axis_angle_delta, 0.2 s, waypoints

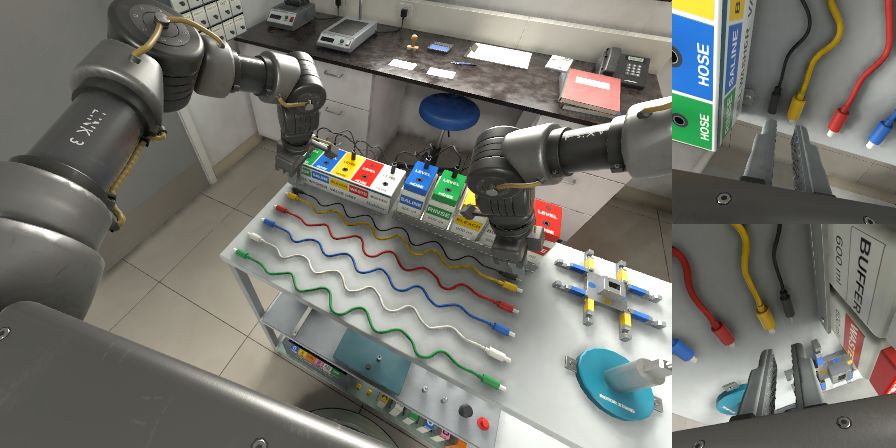R 549 -233 83, 4 -49 -87, 96 -21 16, 16. L 649 317 79, 12 20 -97, -99 14 -9, 16. Base. Camera 122 25 615, 60 20 -78, 32 -95 0

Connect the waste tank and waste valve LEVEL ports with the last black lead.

right position: 1.1 -0.5 -2.1; rotation: -0.99 0.07 0.08 6.5
left position: 1.4 0.7 -1.7; rotation: 0.95 -0.25 -0.18 5.5
base: 0.0 0.0 0.0
